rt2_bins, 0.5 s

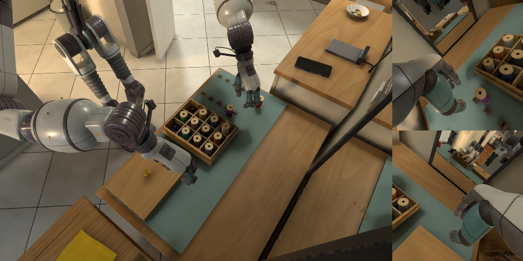R 797 -295 183, -1 0 -100, 98 17 -1, 42, tips 21 27 153, 30 89 154, 6 89 154. L 787 136 107, -1 -1 -100, -92 40 1, 42, tips 21 -27 153, 30 -89 155, 6 -90 155. Camera 1025 -485 899, -32 41 -85, 79 61 -1

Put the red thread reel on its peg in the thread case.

0 128 128 128 128 128 128 164 128 128 128 128 128 128 128 128 128 158 182 119 129 127 154 165 128 128 128 128 128 128 128 128 128
